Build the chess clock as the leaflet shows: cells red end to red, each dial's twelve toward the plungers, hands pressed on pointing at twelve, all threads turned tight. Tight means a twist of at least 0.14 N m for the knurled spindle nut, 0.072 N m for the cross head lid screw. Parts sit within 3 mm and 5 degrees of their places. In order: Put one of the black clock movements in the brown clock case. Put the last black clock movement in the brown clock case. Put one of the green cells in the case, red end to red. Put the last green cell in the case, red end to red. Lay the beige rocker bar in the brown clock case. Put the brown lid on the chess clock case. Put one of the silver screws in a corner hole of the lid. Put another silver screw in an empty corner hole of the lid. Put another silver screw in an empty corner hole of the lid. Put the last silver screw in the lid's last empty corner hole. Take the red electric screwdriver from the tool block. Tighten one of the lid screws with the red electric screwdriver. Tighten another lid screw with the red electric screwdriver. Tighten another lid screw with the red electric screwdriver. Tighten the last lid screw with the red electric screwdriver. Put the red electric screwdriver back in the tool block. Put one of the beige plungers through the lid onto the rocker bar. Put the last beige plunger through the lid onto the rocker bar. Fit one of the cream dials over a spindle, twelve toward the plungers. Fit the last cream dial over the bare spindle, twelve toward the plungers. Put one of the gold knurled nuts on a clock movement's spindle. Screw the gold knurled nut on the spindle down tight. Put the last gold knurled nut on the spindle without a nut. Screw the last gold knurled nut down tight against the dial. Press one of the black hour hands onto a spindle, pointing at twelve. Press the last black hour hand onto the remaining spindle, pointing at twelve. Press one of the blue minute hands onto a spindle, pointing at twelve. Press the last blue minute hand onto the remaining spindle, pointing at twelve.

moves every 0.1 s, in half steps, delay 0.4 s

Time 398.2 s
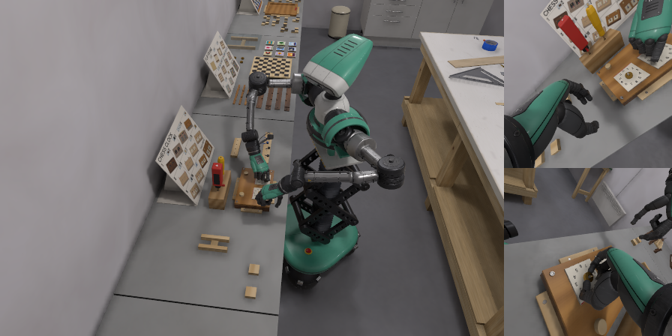C543 R513811564501600499548498412008t518531606i518563607m506545562r490542556l478542551e504740664 L518791506500600501597500477044t515483624i524423625m507423625r490460566l479461559e624726488

R500496500498534501500t500504499i501495498r500501499
R500496500498532501500e523418465
R501496502499532498500
R501496502499532498500e535424450
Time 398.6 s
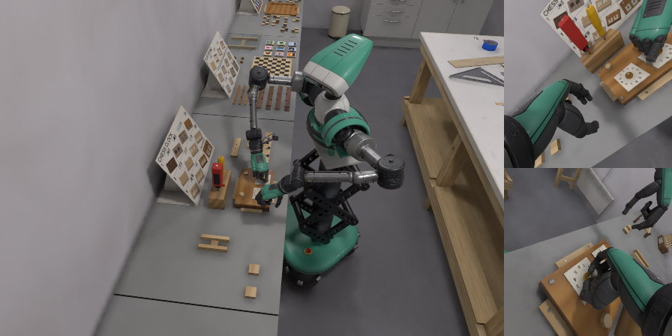C543 R513811564500600498523498403008t517531606i518563607m506545562r490542556l478542551e505727664 L518791506500600501597500477044t515483624i524423625m507423625r490460566l479461559e624726488

R504498502500534500500
R504498502500538500500
R503498501499540498500e470566542
R499498503499540498500
